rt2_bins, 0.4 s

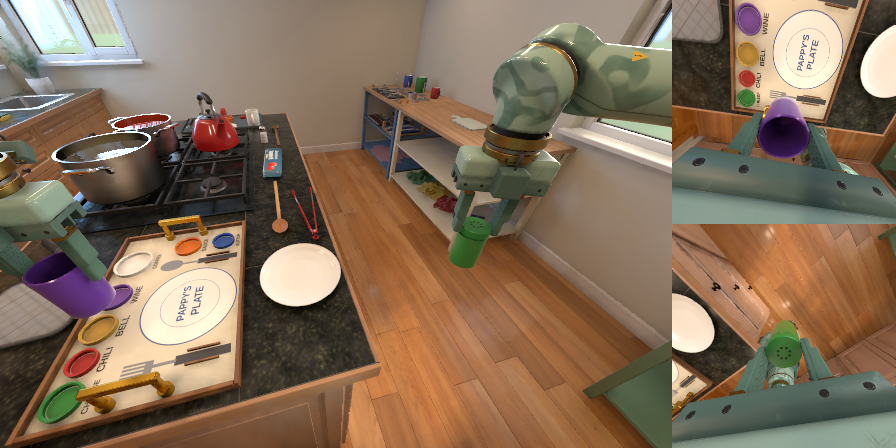R 408 -292 248, -1 -1 -100, -35 -94 1, 45. L 409 297 248, -1 0 -100, 1 -100 0, 59. Base. Head -10 39. Camera 140 -14 503, 76 -13 -63, -17 -98 0

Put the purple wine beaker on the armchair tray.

0 128 128 128 128 128 128 172 128 128 128 128 128 128 130 128 140 127 128 128
